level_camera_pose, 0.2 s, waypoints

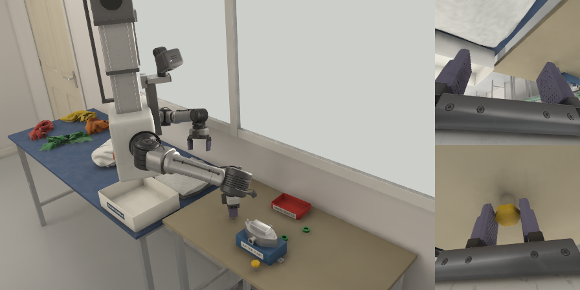R 4 1131 1572, 0 100 0, 13 0 -99, 33. L -154 983 1947, -5 94 -34, 92 -9 -39, 94. Base. Camera 1173, -3 45 89, 100 6 0
R501783643500600500513500401033 L462746737495594466592491461094 B500500500

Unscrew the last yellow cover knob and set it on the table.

R501783643500600501514501401044 L462746737495594466591490461094
